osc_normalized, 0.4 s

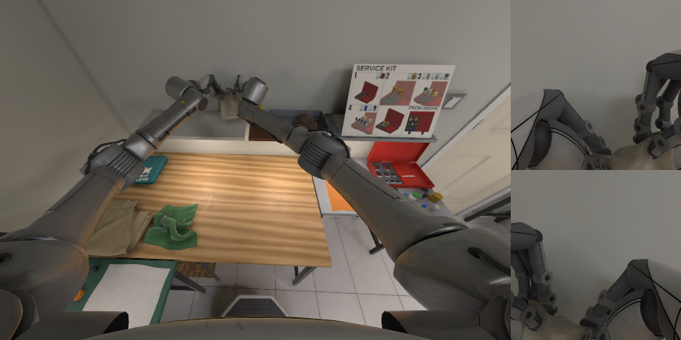R 938 91 470, 48 39 -79, 86 -3 51, 4, tips 16 38 135, 26 55 136, 10 60 136, -11 49 130. L 939 163 470, 45 -43 -78, -85 5 -52, 2, tips 16 -38 135, 25 -56 136, 1 -56 135, -12 -50 131. Base. Head 0 48. Camera 138 1 836, 66 0 -75, 0 -100 0

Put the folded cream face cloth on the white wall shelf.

[-0.096, 0.009, -0.054, 0.012, 0.040, -0.001, 1.00, 0.000, 0.000, 0.000, 0.000, 0.000, 0.000, 0.000, 0.000, 0.000, 0.000, 0.000, 0.000, -0.094, 0.008, -0.049, -0.004, 0.034, 0.000, 1.00, 0.000, 0.000, 0.000, 0.000, 0.000, 0.000, 0.000, 0.000, 0.000, 0.000, 0.000, 0.000, 0.000, 0.000, 0.000, 0.000, 0.000]
